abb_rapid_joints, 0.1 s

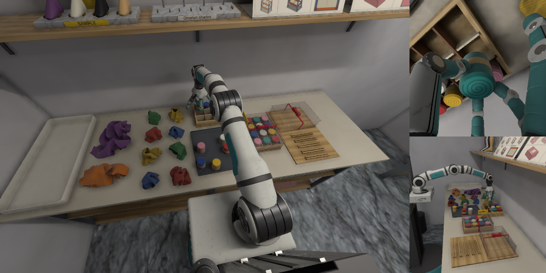R joints -6 67 43 -1 65 7, 819 82 139, 11 0 -99, 99 0 11, 45, tips 0 -30 146, 89 -28 145, 18 25 146, -18 25 146, -89 -29 145. Torso joints 737. Base. Camera 17 176 853, 58 -9 -81, -16 -99 0
MoveAbsJ [-6.3,66.6,42.6,-0.7,64.5,6.8], vmax, fine, tool0;
g_MoveTo 45.0;
Set_thumb [0.0,-30.0,146.0];
Set_index [88.7,-28.4,145.2];
Set_middle [17.6,24.6,146.4];
Set_ring [-18.3,25.4,145.8];
Set_little [-89.2,-29.1,145.1];
Set_torso [736.6];
Set_base [0.0,0.0,0.0];

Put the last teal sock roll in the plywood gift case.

MoveAbsJ [-6.3,67.6,42.4,-0.7,63.8,6.9], vmax, fine, tool0;
g_MoveTo 30.2;
Set_thumb [0.0,-19.8,141.6];
Set_middle [12.3,17.4,142.4];
Set_ring [-13.2,19.0,142.4];
Set_little [-89.7,-29.4,144.9];
Set_base [-0.1,-0.1,0.0];
